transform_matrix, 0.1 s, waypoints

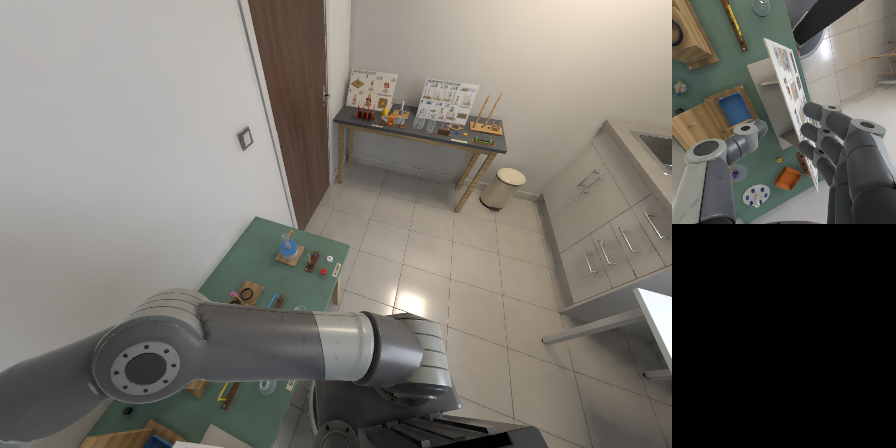R -103 624 355, -13 -26 -96, -75 -60 26, 45, tips 0 -35 176, 30 33 178, 0 33 178, -30 33 178. Base. Camera 15 146 997, 61 -9 -79, -14 -99 0
matrix: 0.644 -0.754 -0.126 -0.103 -0.755 -0.601 -0.263 0.624 0.123 0.265 -0.957 0.355; gripper: 0.045; thumb: 0.000 -0.035 0.176; index: 0.030 0.033 0.178; middle: 0.000 0.033 0.178; ring: -0.030 0.033 0.178
base: 0.000 0.000 0.000

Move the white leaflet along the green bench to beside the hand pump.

matrix: 0.771 -0.621 -0.137 -0.147 -0.633 -0.729 -0.261 0.646 0.062 0.288 -0.956 0.332; gripper: 0.046; thumb: 0.000 -0.036 0.176; index: 0.030 0.034 0.178; middle: 0.000 0.034 0.178; ring: -0.030 0.034 0.178
base: 0.000 0.000 -0.001
